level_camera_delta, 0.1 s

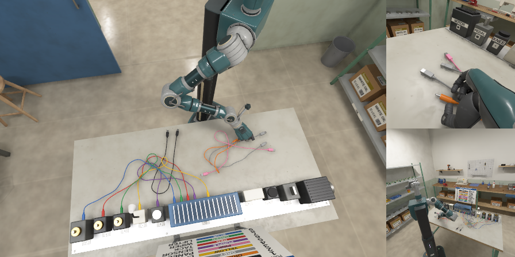R 334 1127 439, 34 91 22, 55 -1 -83, 12, tips 17 28 106, 17 66 107, 7 43 74, -10 40 66, -21 39 60. Base. Camera 1142, 1 92 39, 100 -1 0

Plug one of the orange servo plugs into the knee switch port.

R507508501500500500498t500501500i500499500m500500500r500500500l500501500 B500500500
